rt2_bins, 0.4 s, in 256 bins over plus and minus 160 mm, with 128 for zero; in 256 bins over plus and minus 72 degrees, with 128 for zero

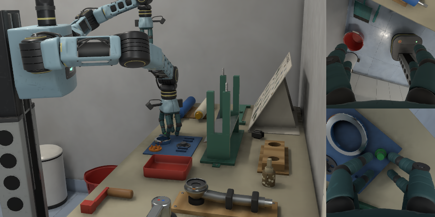R 466 17 24, 0 0 -100, -27 96 0, 25, tips 19 -21 131, 19 20 131, -19 20 131, -19 -20 131. L 402 406 316, 0 0 -100, 0 -100 0, 112, tips 19 66 131, 19 -66 131, -19 -66 131, -19 66 131. Base. Camera 357 -1327 485, 6 96 -26, 100 -7 -4

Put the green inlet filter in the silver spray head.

0 128 128 128 128 128 128 223 128 133 128 128 124 128 128 124 128 128 132 128 128 128 128 128 128 128 0 128 128 128 128 128 128 128 128 128 128 128 128 128 128 128
